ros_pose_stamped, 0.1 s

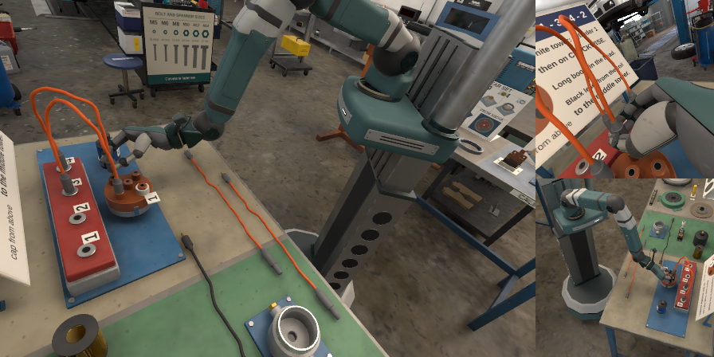R 670 334 968, 38 83 -42, 91 -42 1, 12, tips 15 32 124, 22 59 125, 5 60 125. Base. Camera 356 800 1403, -6 -77 -63, -97 -10 21
pose: {position: {x: 0.6704, y: 0.3344, z: 0.9683}, orientation: {x: -0.708, y: -0.456, z: -0.455, w: 0.290}}
gripper: {position: 0.0124}
thumb: {thumb_x: 0.0151, thumb_y: 0.0317, thumb_z: 0.1238}
index: {index_x: 0.0220, index_y: 0.0586, index_z: 0.1250}
middle: {middle_x: 0.0047, middle_y: 0.0597, middle_z: 0.1249}
base: {forward: 0.0000, left: 0.0000, turn_left: 0.000}

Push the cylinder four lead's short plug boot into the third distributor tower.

pose: {position: {x: 0.6703, y: 0.3348, z: 0.9618}, orientation: {x: -0.709, y: -0.461, z: -0.450, w: 0.287}}
gripper: {position: 0.0000}
thumb: {thumb_x: 0.0163, thumb_y: 0.0518, thumb_z: 0.1168}
index: {index_x: 0.0209, index_y: 0.0476, index_z: 0.1210}
middle: {middle_x: 0.0047, middle_y: 0.0508, middle_z: 0.1209}
